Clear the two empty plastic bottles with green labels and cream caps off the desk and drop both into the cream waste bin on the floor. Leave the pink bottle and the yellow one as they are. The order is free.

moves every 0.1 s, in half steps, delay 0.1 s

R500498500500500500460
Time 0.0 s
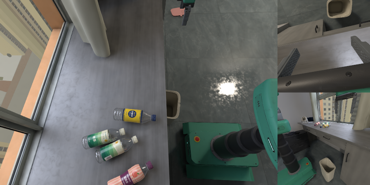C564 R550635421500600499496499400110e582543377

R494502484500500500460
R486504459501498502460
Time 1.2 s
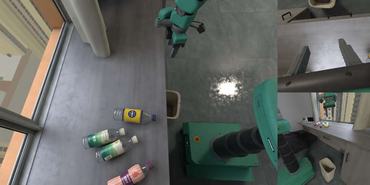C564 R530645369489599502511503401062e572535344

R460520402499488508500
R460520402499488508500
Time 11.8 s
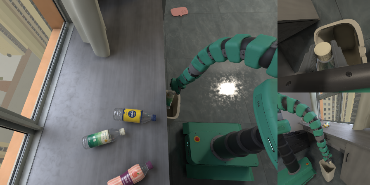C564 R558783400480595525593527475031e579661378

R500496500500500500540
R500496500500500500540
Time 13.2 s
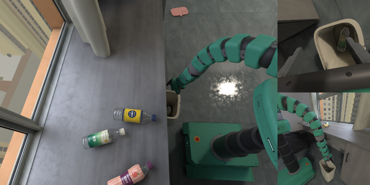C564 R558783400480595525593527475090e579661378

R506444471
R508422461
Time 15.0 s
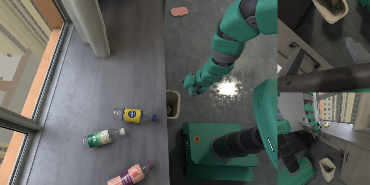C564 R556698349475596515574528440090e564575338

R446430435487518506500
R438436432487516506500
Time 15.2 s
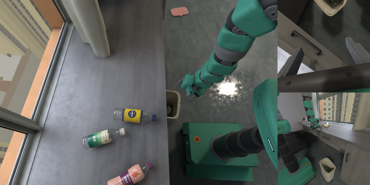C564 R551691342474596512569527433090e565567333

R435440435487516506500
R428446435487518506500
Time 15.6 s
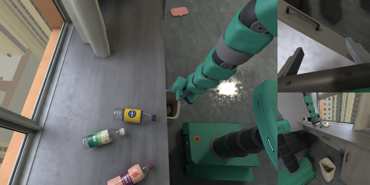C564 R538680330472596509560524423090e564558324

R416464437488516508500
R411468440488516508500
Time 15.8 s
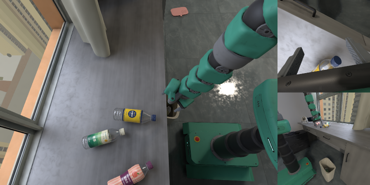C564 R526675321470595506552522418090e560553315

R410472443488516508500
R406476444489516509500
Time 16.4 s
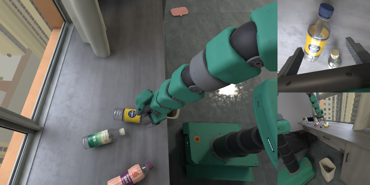C564 R495670303465594502536515408090e547554298

R402494455492512507500
R400494455492510507500
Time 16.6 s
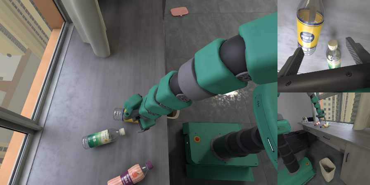C564 R487670299464593501532514406090e544556296

R401498453492510507500
R402496455495508507500
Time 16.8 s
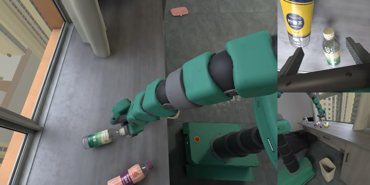C564 R474670293463593501527511404090e536561288

R409498457497504505500
R429498467
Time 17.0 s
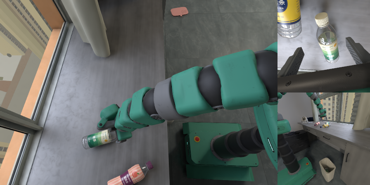C564 R464670288462593501525511404090e532566285

R455498478
R477494488
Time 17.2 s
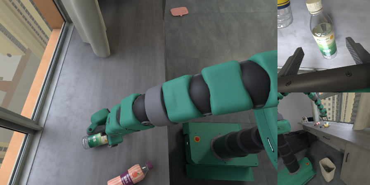C564 R459670286462593501525511404090e531568284

hold
R500496497
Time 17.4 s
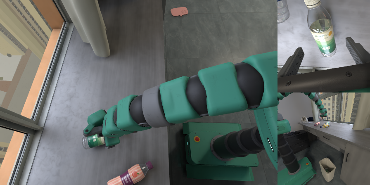C564 R458670285461592500525511404090e529570285

hold
R498502501
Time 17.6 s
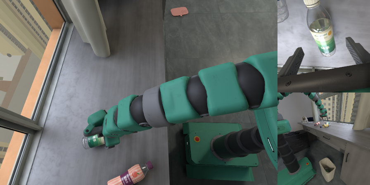C564 R458670285461592500525511404090e529570285

R494520502
R487540503498500501500
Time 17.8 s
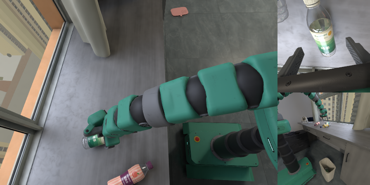C564 R457672285461592500525511404090e528572285

R479556503
R474560501498498501500
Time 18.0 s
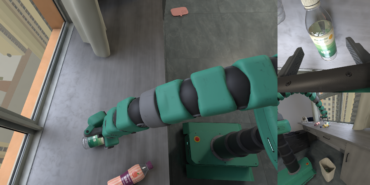C564 R454679285461592500525510404090e526578287

R477554501
R482546500
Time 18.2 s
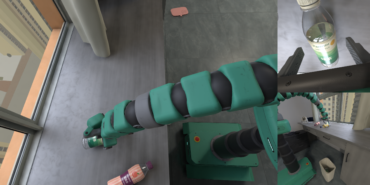C564 R452684285461592499526510404090e524581288

R483534499e489546512
R490528498
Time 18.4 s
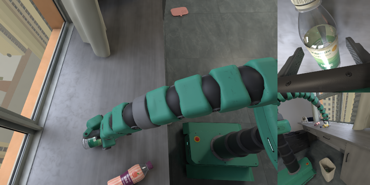C564 R450688285461592499526510404090e522587289

R494512500
hold
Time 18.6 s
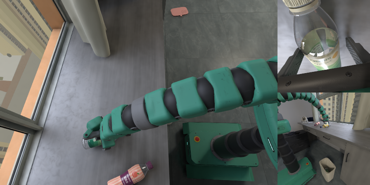C564 R449692285461592499526510404090e521592290

R501496502500500503460
R501498502500500500460
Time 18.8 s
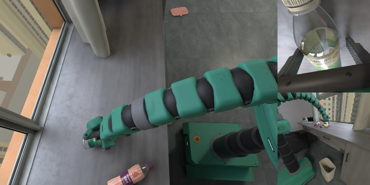C564 R449692285461592499526510404090e521592290

R501496502500500500460
R500496500500500500460
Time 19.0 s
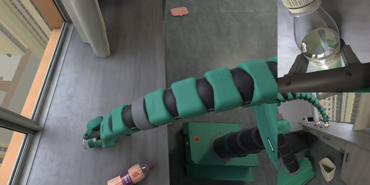C564 R449692285461592499526510404059e521592290

R502496499500500500490
R502482499500500500490
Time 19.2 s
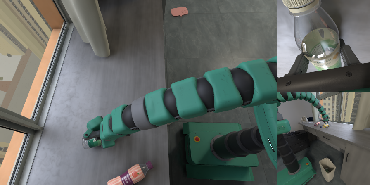C564 R449692285461592499526510404058e521592290

R503456500500500500490
R507432505
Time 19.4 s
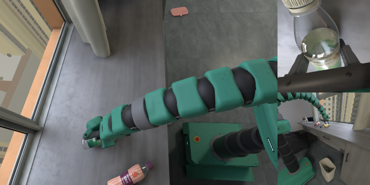C564 R449689285461592499526510404058e522591290

R511416509
R516422512
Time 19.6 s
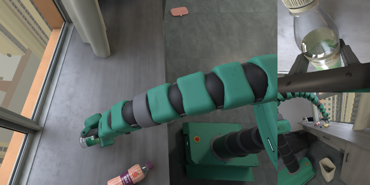C564 R450679286460592499526510404058e524581289

R519438515
R516466512
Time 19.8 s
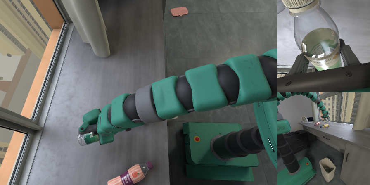C564 R451673287460592499526510404058e526577289

R505484506
hold
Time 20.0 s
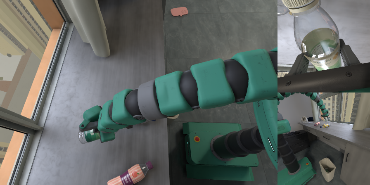C564 R453670289461592499526510404058e527573290

hold
hold
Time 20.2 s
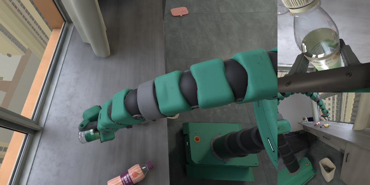C564 R452670289461592499526510404058e527573290

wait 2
R503494500
hold
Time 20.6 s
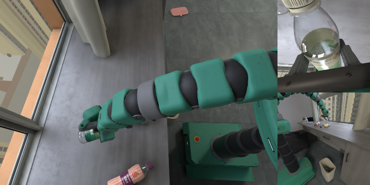C564 R453670289461592499526510404058e527573290

hold
hold
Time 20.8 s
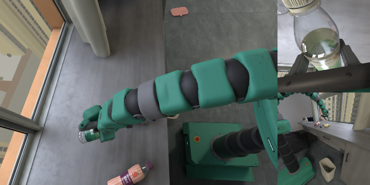C564 R453670289461592499526510404058e527573290

R523496514
R550496530
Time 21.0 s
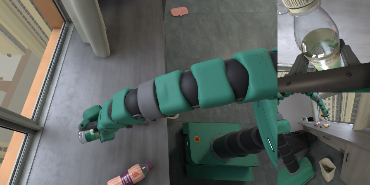C564 R453670289461592499526510404058e527573290

R575496543
R587498551
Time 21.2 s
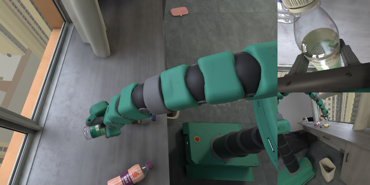C564 R462670295459591498526509404058e532567292

R597496556
R597496556
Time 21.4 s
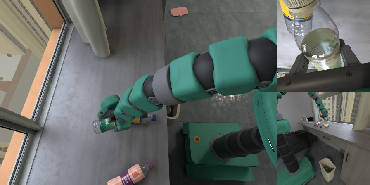C564 R472670301459591498526509404058e536562297

R595498558
R597500559
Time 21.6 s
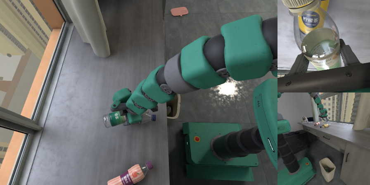C564 R482670307459591498526509404058e542558304

R597498559
R600500557
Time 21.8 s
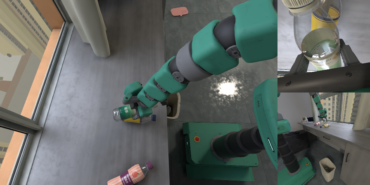C564 R493670314459591498526510404058e548556313

R595496558503498497500
R597498556505496496500
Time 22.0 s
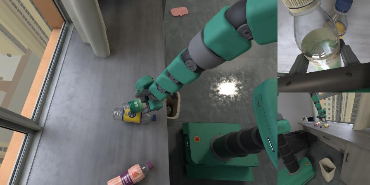C564 R503669320459591499527511404058e555554321

R598502558508492493500
R597502559509488492500
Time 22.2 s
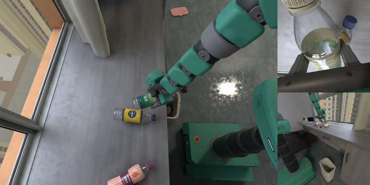C564 R511669325459591499528512405058e559553325

R598506561509486492500
R596510562512484492500
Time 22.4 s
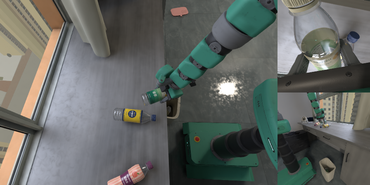C564 R523670333461592501535515408058e570552335

R595516560513482491500
R595520560513480491500
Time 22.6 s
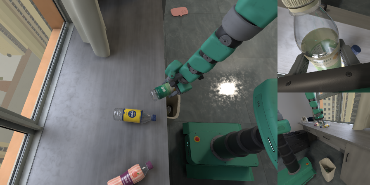C564 R534671340463593503541519411058e576552341

R592526563513480491500
R591532562513480491500
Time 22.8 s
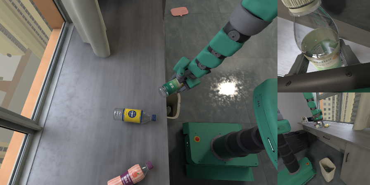C564 R541673345464593504547522414058e579553344

R585540561516478491500
R582548561516476491500e529544552
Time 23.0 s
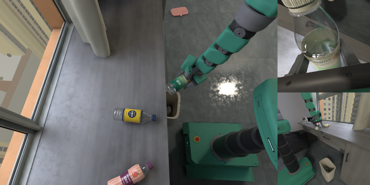C564 R550677352466594506554525420058e584555350

R575558559516478491500e521554551
R567568559518478493500
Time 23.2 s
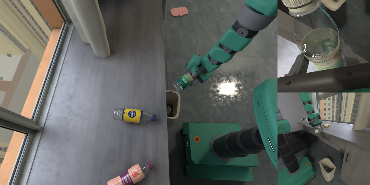C564 R559683359468594508562528427058e588560357

R554578553519476491500
R543586550519476491500
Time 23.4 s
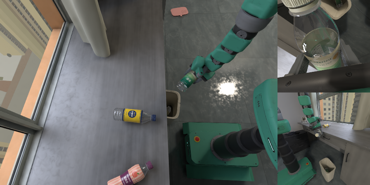C564 R566694367469594512570531436058e589571365

R532594543516478491500
R520598538518478493500
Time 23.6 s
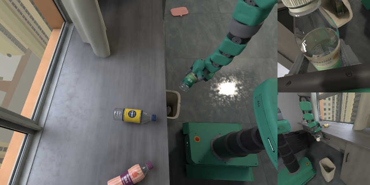C564 R569701371470594514575532443058e587576366

R508602527518478493500
R498602523516480494500
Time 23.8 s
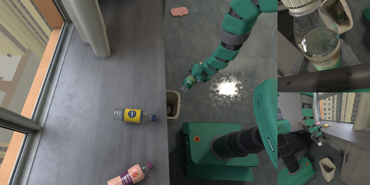C564 R571713375471594517581534451058e583588369

R490604519516480494500
R482602513515480495500e466610485
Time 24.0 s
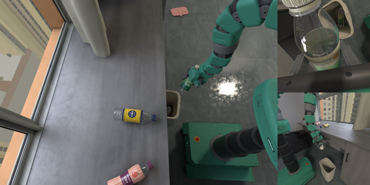C564 R570728378472594521586534462058e574607366

R475600508513482497500
R473602505513484497500e488604492
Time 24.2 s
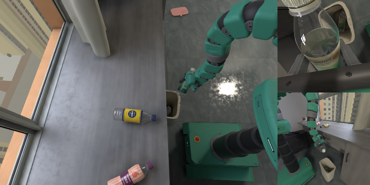C564 R567740380473593523589534469058e572618365

R466598503511484498500e500602497
R465600499509486498500e508600506
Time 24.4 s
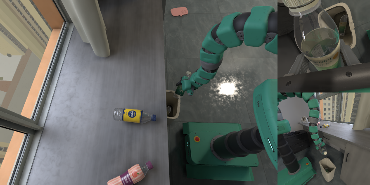C564 R564748380473593525591533474058e571624365

R462598496506490500500
R460598497503494500500
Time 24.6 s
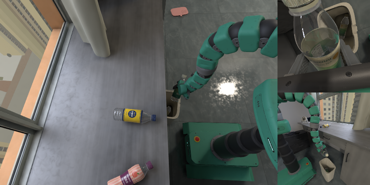C564 R560759380473592527592533480058e572635365

R463594500
R466592500501498502500
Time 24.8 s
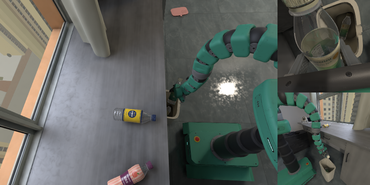C564 R555771380473592527593533481058e572646367

R475572498
R485548498
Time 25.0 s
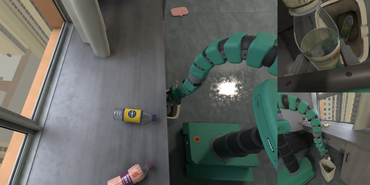C564 R551781381472592527592533482058e572657367

R493522498
hold
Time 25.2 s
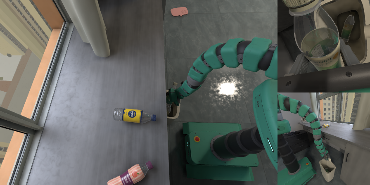C564 R550785381472592527592534482058e572663366

R502500496
hold
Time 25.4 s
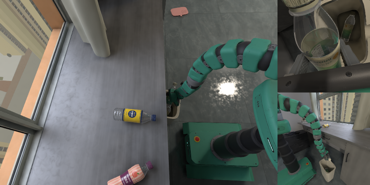C564 R550785381472592528592534482058e573664366

hold
hold
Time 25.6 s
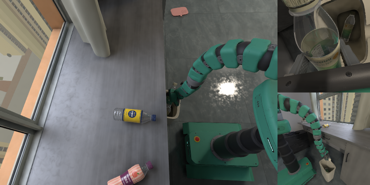C564 R550786380472592527592534482058e573664366

hold
R500500497
